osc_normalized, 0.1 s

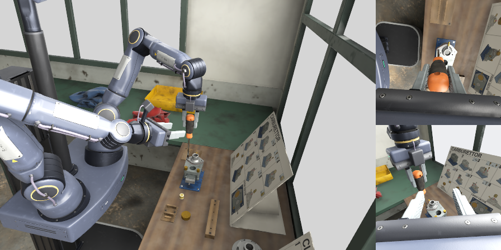R 400 22 313, 55 78 -30, 82 -57 0, 54. L 424 180 252, 0 1 -100, 100 4 0, 33. Base. Camera 564 -691 757, -14 85 -50, 98 20 5

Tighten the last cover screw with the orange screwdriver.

[0.000, 0.000, 0.000, 0.000, 0.000, 0.000, 0.01, 0.001, -0.003, 0.000, -0.001, -0.001, -0.356, 1.00, 0.000, 0.000, 0.000]
